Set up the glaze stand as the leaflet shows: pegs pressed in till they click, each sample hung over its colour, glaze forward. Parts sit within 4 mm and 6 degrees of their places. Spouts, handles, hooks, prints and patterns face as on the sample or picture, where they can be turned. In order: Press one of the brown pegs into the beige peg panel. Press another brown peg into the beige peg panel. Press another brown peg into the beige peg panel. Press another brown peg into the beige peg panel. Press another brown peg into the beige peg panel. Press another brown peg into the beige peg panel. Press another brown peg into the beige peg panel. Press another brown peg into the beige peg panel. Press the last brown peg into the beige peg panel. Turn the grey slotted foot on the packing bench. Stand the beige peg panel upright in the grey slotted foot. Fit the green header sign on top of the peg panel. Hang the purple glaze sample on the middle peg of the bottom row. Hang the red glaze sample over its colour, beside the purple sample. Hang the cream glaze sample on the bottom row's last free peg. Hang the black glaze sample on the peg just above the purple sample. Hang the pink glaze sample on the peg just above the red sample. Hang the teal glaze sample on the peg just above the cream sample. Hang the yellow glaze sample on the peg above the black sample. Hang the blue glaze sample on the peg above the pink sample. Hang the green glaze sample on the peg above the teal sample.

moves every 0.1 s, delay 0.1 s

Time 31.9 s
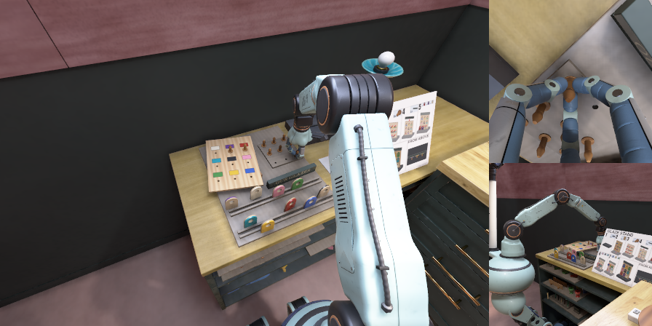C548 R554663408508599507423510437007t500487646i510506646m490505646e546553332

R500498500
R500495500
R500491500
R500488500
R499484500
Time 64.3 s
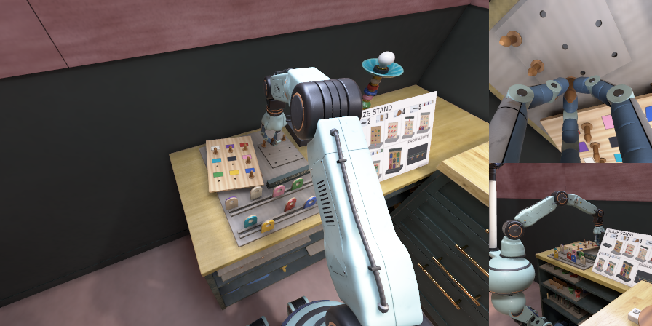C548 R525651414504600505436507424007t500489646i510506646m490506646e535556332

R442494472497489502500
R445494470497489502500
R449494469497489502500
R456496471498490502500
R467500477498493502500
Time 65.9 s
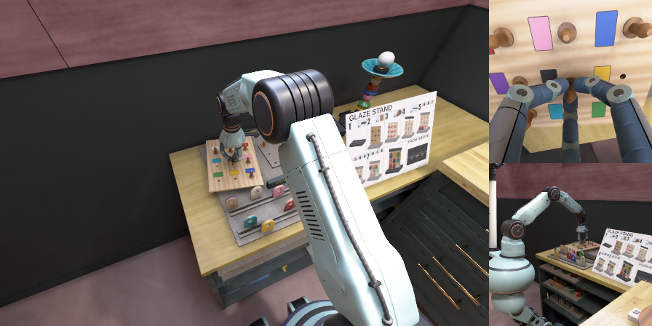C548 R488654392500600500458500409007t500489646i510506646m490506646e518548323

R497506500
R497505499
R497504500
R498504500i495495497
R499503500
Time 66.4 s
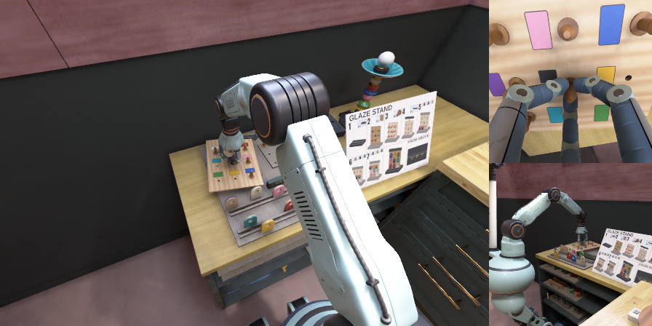C548 R486656392500600501458501409007t500489646i510506646m490506646e517550323

R500502501
R501501500
R502502498
R502503498
R501504499499500500500
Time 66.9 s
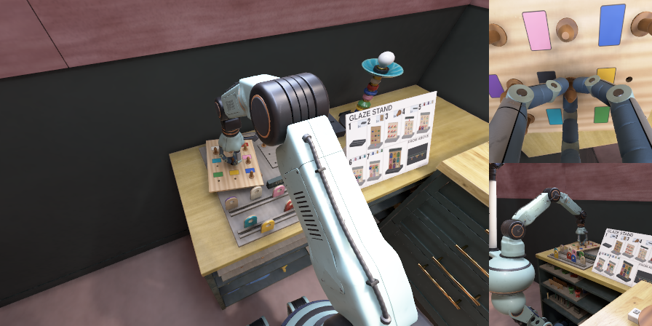C548 R487657392500600501458501409007t500489646i510506646m490506646e517550324

R499504500
R499505500
R500507500
R500508500
R500508500
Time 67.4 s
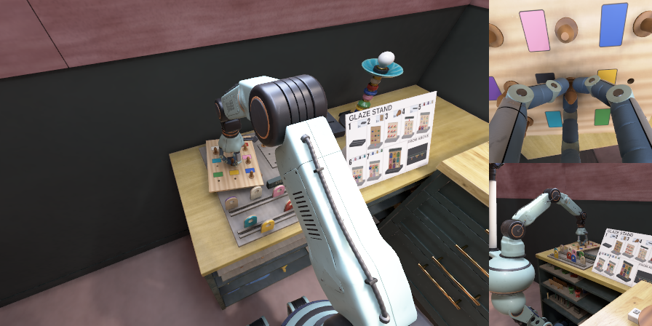C548 R486659392500600500458500409007t500489646i510506646m490506646e516551324

R500510500
R500511500499500500500
Ri495497498
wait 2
R500507500t500502499i497499499m503499499
R500504500t500499500i500499500m501500500
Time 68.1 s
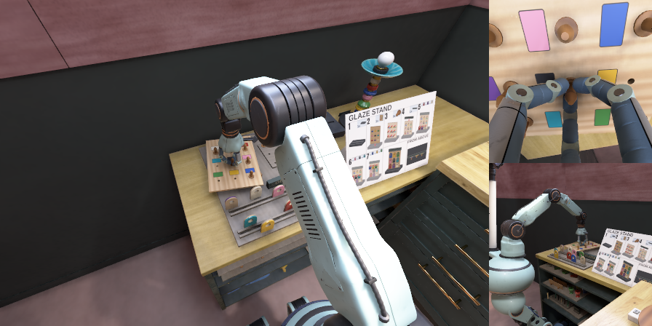C548 R486659393499600500458500409007t500489646i510506645m490505645e516552325

R500501500t500498500i502501500m498501500
R500500500t500496500i504502500m496502500
R501499500t500490500i508505500m492505500
Ri507504501m492505501
R500498500m495503501
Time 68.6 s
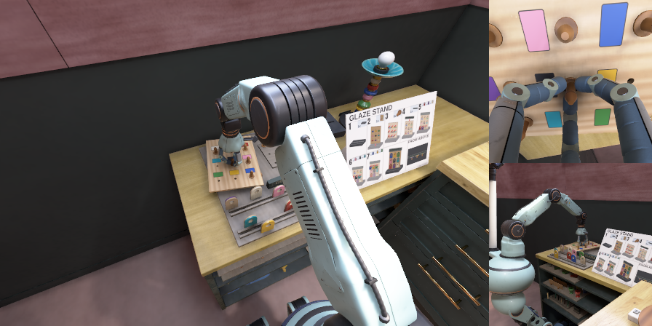C548 R486659392500600499458499409016t500484646i514508645m486508645e516551324

R499498500
R499496500
R500493500
R500487500
R500481500
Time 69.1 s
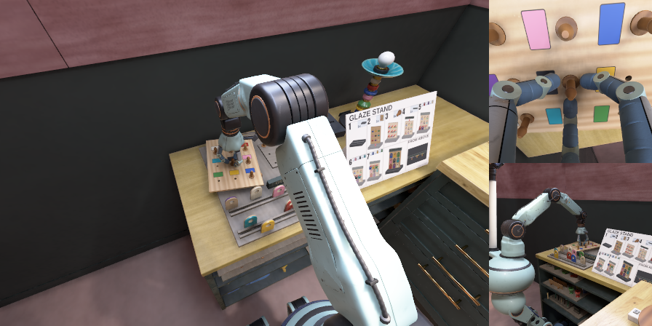C548 R486657392500600500458499409027t500478646i519511646m481511646e517550324

R500478500
R501476501
R505480506500498500500
R511486513501496500500
R520495524502492500500
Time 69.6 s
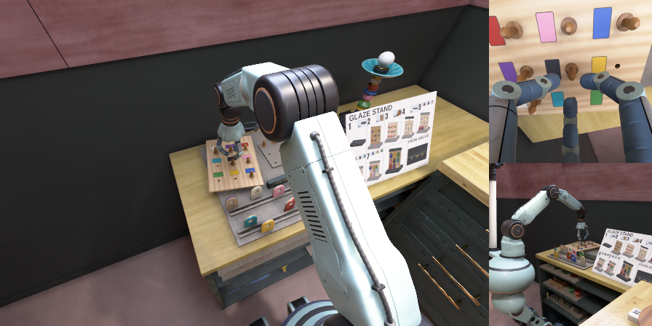C548 R487645393500600500459500409027t500478646i519511646m481511646e518546321

R529502533503489500500
R536507537503488500500
R540507537504487499500
R541507535504487499500
R541508532504488499500
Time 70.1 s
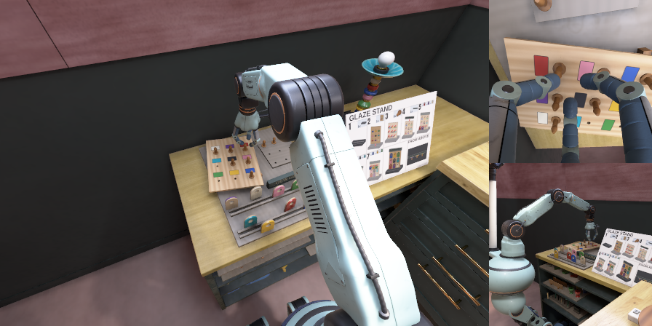C548 R503646410499600505478504403027t500478646i519511646m481511646e525553329

R535508525503490499500
R528509518503492498500
R516512511
R505514505
R501510501501500500500
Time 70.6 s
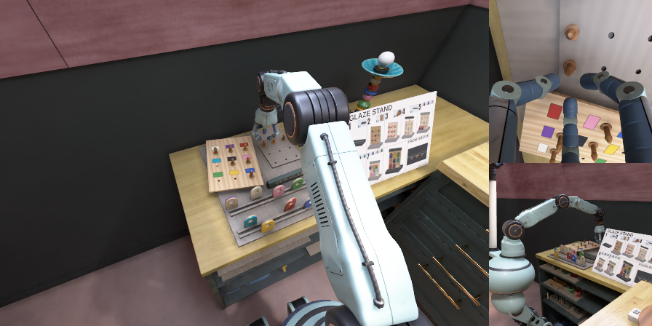C548 R519651423500600510495510401027t500478646i519511646m481511646e533562335

hold
R500500500
hold
R500501500
R500506501
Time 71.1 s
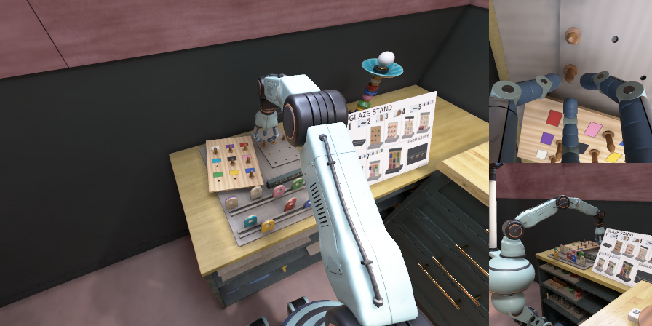C548 R520653423500599510495510401027t500478646i519511646m481511646e533563335

R499513502
R499516502
R500516501
R500513501
R500510501
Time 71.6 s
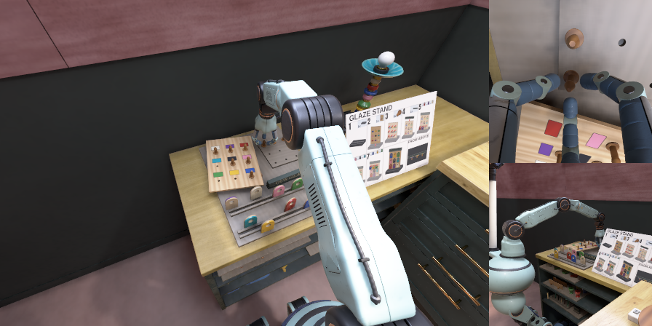C548 R520660424500599510494510401027t500478646i519511646m481511646e533567337

R500507500
R500505500
hold
hold
hold
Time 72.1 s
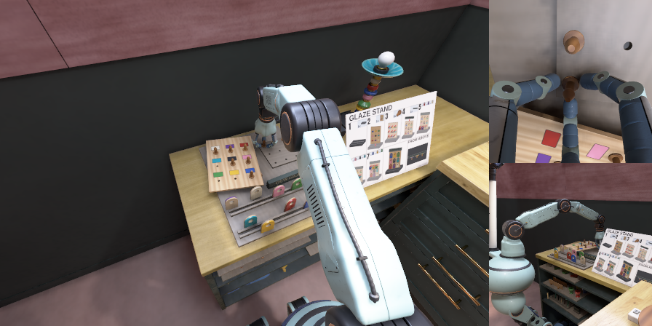C548 R520663424500599510494510401027t500478646i519511646m481511646e533569338

Rt500504500i496498500m504498500
hold
Ri496498500
Rt500504500i496498500m504498500
Ri496498500m504498500
Rt500504500i496498500m504498500
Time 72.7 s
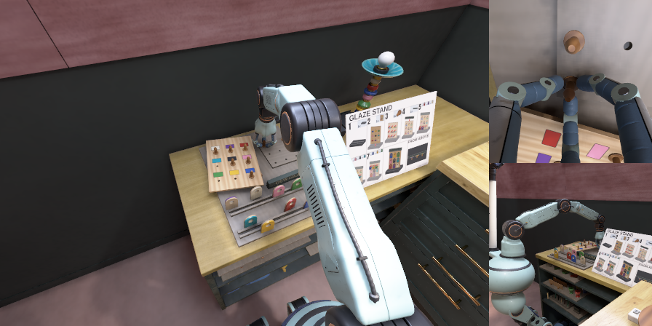C548 R520663424500599510494510401017t500483646i514508647m486508646e533569338

Rt500504500i496497500m504498500
Rt500504500i496497500m504498500
Rt500504500i496497500m504497500
Rt500501500i498499499m501499499
Rt500503498i494497496m505497497
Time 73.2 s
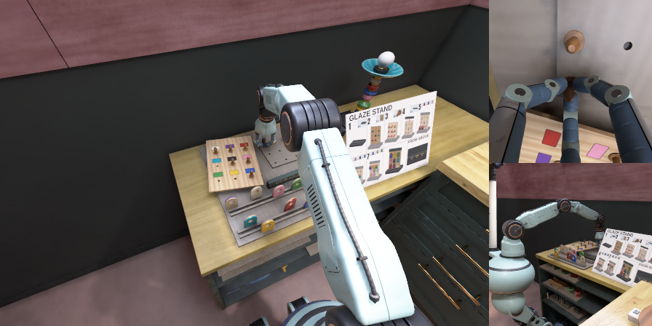C548 R520663424500599511494511401008t500487647i510506648m490506647e533569338

Rt500504497m506497496
hold
hold
Rt500502499i497498498m503498498
hold
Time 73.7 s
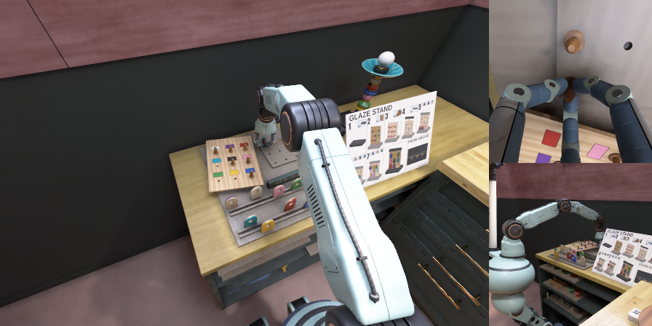C548 R520663424500599510494510401007t500487646i509506646m490506646e533569338

hold
R500498500
R500495500
R500491500
R500488499
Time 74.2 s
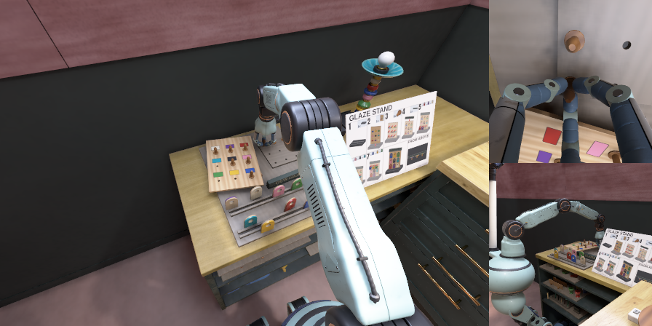C548 R520662424500599511494511401008t500487646i510506646m490506646e533569337

R500484499
R499481497499500500500
R495483486497502501500
R490487472494504503500
R486488459492505503500
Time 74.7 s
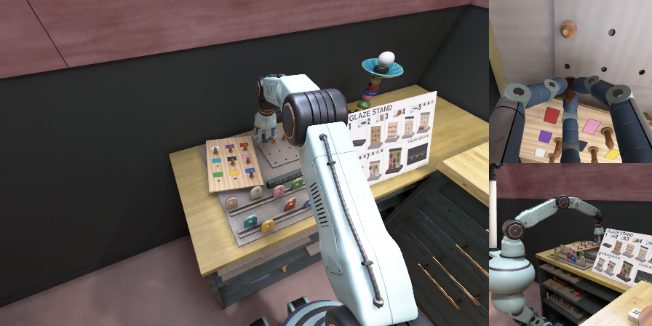C548 R518653419499600508492508401008t500487646i510506646m490506646e532563335

R484489449491506503500
R482488446492508500500t500503499i496497498m505498498
R478485447494509498500t500504499i495496498
R468488451498511497500
R462494456501513497500
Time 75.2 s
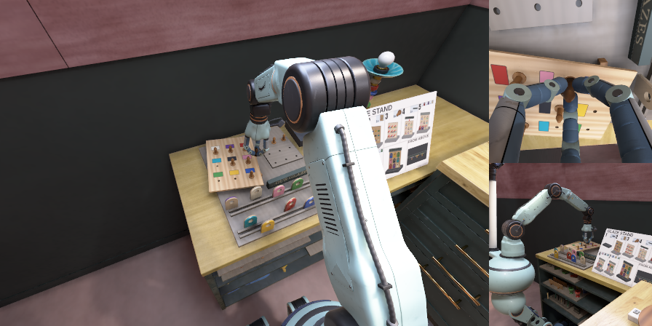C548 R508646392498600496478496403007t500487646i510505647m490506646e529543323

R463499462501512498500
R468502468501511500500
R478506477501508501500
R486510485501505501500
R494512493
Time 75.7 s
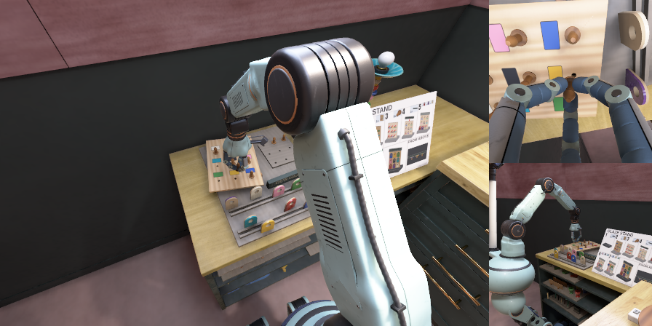C548 R492647375500600500460500409007t500488646i510505647m490506646e521534312

R498512498
R500508500
hold
hold
R500504500501500499500
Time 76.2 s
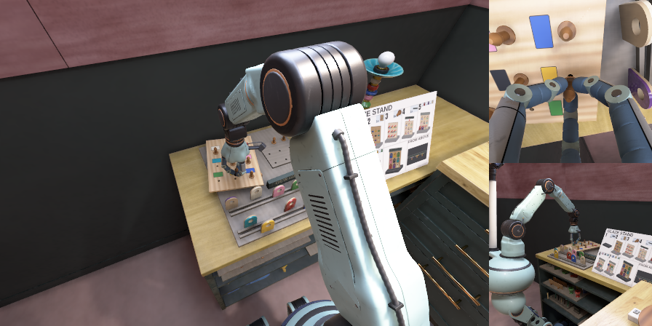C548 R491651374499600500458499409007t500488646i510505647m490506646e520535312

R501508500
R500509500501500499500
R498508500
R497506499
R498504500
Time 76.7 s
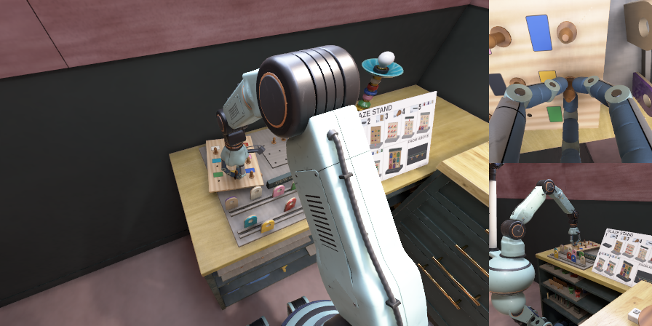C548 R490655374501600501458501409007t500488646i510505647m490506646e519536313

R498504500
R498504500
R498503500
R499502501
R501501500
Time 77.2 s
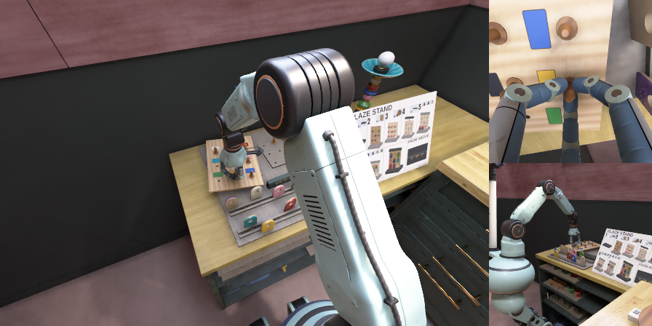C548 R489657374501600501458501409007t500488646i510505647m490506646e518538314

R502502498
R502503498
R500504500499500501500
R500505501
R500505500499500500500
